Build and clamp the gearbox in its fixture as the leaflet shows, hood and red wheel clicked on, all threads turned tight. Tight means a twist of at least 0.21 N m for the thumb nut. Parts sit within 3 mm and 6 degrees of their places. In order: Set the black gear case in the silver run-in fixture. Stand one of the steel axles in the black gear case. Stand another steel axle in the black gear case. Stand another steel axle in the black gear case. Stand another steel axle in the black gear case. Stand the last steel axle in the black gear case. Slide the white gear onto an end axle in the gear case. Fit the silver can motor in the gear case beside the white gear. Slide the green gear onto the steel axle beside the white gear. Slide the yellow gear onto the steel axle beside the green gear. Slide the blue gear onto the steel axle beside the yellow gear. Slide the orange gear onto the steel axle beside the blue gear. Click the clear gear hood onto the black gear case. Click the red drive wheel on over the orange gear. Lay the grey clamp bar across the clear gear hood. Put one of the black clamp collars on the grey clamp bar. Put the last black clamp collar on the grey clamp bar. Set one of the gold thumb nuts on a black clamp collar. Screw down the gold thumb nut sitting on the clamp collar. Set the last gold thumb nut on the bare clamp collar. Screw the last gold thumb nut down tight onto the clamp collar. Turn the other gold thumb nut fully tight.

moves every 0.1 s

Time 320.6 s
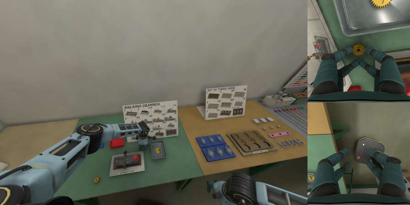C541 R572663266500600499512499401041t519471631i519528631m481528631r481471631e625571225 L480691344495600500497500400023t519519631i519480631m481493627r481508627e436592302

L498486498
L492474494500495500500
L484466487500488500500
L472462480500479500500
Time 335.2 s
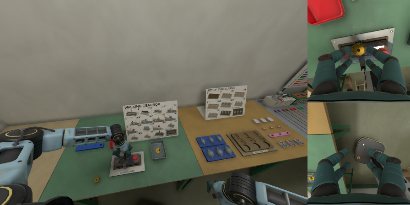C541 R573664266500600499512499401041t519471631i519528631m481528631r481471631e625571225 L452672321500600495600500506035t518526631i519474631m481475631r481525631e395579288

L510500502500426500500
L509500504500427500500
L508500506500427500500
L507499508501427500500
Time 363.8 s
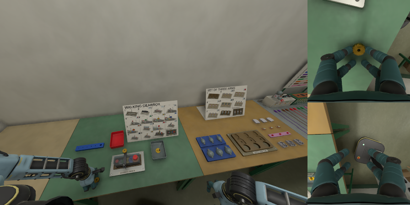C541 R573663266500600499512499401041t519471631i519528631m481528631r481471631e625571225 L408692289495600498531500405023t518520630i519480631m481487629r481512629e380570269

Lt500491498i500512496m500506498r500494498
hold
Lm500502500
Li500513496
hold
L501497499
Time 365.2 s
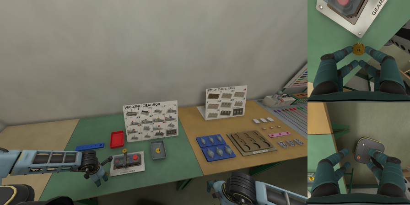C541 R573663266500600499512499401041t519471631i519528631m481528631r481471631e625571225 L424679291496600497566500425023t518519631i519480631m481492627r481507627e380569270

L558471509500458500500
L556473509500460500500
L553475509500462500500
L544482508500469500500
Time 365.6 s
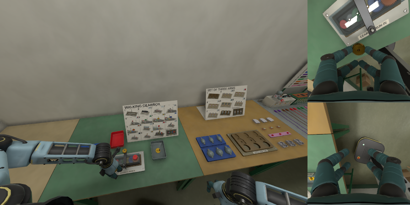C541 R573663266500600499512499401041t519471631i519528631m481528631r481471631e625571225 L442670295498600495593500462023t518519631i519480631m481492627r481507627e385572278

L532491505500477500500
L520498503500486499500
hold
hold
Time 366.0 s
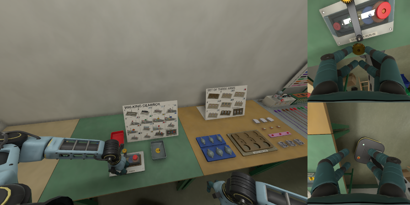C541 R572663266500600499512499401041t519471631i519528631m481528631r481471631e625571225 L453667296499600495599500487023t518519631i519480631m481492627r481507627e389575282

L501500499
hold
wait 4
L500500500
L500501502
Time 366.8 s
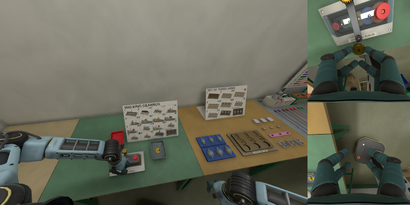C541 R573663266500600499512499401041t519471631i519528631m481528631r481471631e625571225 L454667297500600495599500488023t518519631i519480631m481492627r481507627e389575283

L500501504
L500502505501499501500
L500502505
L500502506
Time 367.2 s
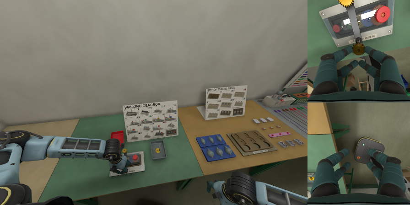C541 R573663266500600499512499401041t519471631i519528631m481528631r481471631e625571225 L454668298499600495599500488023t518519631i519480631m481492627r481507627e390576283

L500502505
L501502505
L501502504
L500503502
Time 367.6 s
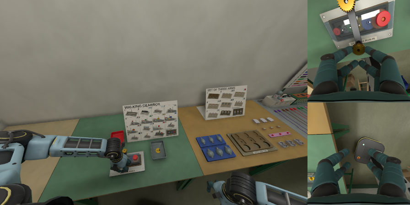C541 R573663266500600499512499401041t519471631i519528631m481528631r481471631e625571225 L454669300499600495599501489023t518519631i519480631m481492627r481507627e391576284

L500503501
L500503499
L500503499
L500503499
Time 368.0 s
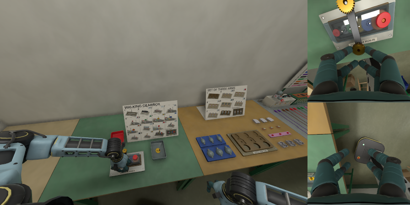C541 R573663266500600499512499401041t519471631i519528631m481528631r481471631e625571225 L454670300499600495599501489023t518519631i519480631m481492627r481507627e391577284

L499504499
L499504499
L499504499
hold
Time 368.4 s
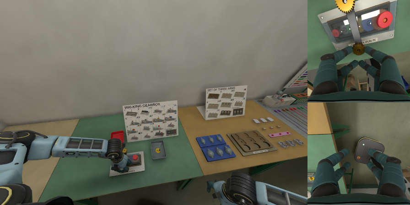C541 R573663266500600499512499401041t519471631i519528631m481528631r481471631e625571225 L454671300499600495599501488023t518519631i519480631m481492627r481507627e391578285

hold
hold
L497500500500521500500t500486495i500522491m500509496r500491496
L494500501500542500500t500478490i500533483m500520488r500481489
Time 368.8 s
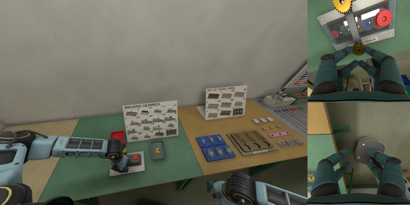C541 R572663266500600499512499401041t519471631i519528631m481528631r481471631e625571225 L454671301499600495599501484022t518519631i519480631m481493627r481506627e391578285

L491500503500562500500t500477490i500534482m500520488r500481488
L490500505500571500500t500477490i500535481m500520488r500481488e502491506
L491500507500576500500i500535482
L493500509500578500500m500519489r500482489
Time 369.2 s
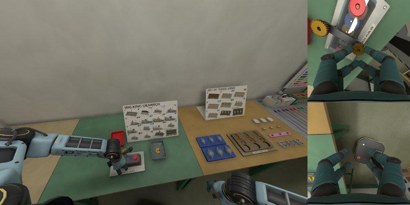C541 R573663266500600499512499401041t519471631i519528631m481528631r481471631e625571225 L451672302496600498562501422021t518518630i519481631m481495626r481505626e391575286

L495500510499579500500i500534482m500518489
L497500510499579500500
L500500510500579500500t500478491i500533483r500483490
L502500510500578500500e506492510
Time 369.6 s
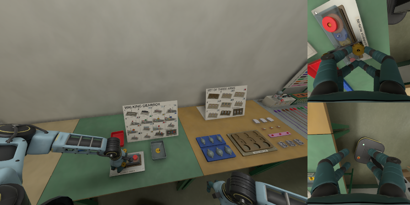C541 R572664266500600499512499401041t519471631i519528631m481528631r481471631e625571225 L450672306496600501479500402021t518518630i519480631m481495626r481505626e392573287

L504500509500574501500t500479491m500517490
L505500507500567501500
L503500504500547501500t500480492i500532484r500484491
Lm500516491
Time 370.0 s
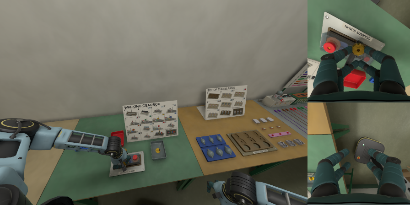C541 R572663266500600499512499401041t519471631i519528631m481528631r481471631e625571225 L451672309497600504418500443021t518518630i519480631m481495626r481505626e394570290

L500500500500510500500
L499500499
hold
hold
L499500499500501500500t500490497i500517494m500508496r500492496
